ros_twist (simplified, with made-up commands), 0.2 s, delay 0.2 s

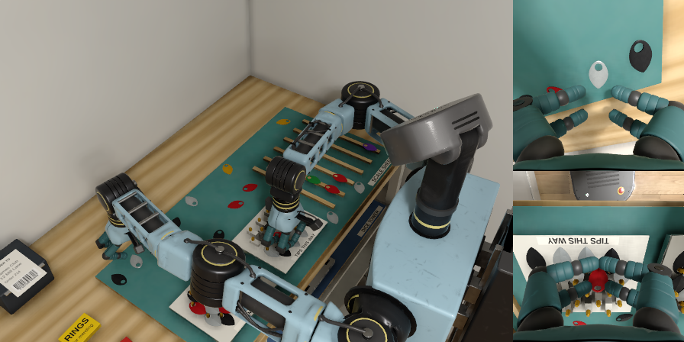R 354 -62 36, -3 0 -100, 9 100 0, 0, tips 19 -6 109, 19 7 109, -19 16 109, -19 -17 109. L 671 133 32, 12 -6 -99, 47 88 0, 28, tips 19 22 109, 19 -22 109, -19 -22 109, -19 22 109. Base. Camera 6 647 1023, 37 -62 -69, -87 -50 -2

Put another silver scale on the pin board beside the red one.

right_twist: {linear: {x: 0.003, y: 0.003, z: -0.026}, angular: {x: 0.00, y: 0.00, z: 0.00}}
right_gripper: {position: 0.000}
right_thumb: {thumb_x: 0.000, thumb_y: 0.000, thumb_z: 0.000}
right_index: {index_x: 0.000, index_y: 0.000, index_z: 0.000}
right_middle: {middle_x: 0.000, middle_y: 0.000, middle_z: 0.000}
right_ring: {ring_x: 0.000, ring_y: 0.000, ring_z: 0.000}
left_twist: {linear: {x: -0.001, y: 0.005, z: -0.039}, angular: {x: -0.01, y: -0.02, z: 0.00}}
left_gripper: {position: 0.023}
left_thumb: {thumb_x: 0.000, thumb_y: -0.006, thumb_z: -0.001}
left_index: {index_x: 0.000, index_y: 0.000, index_z: 0.000}
left_middle: {middle_x: 0.000, middle_y: 0.000, middle_z: 0.000}
left_ring: {ring_x: 0.000, ring_y: 0.000, ring_z: 0.000}
cmd_vel: {linear: {x: 0.000, y: 0.000}, angular: {z: 0.00}}
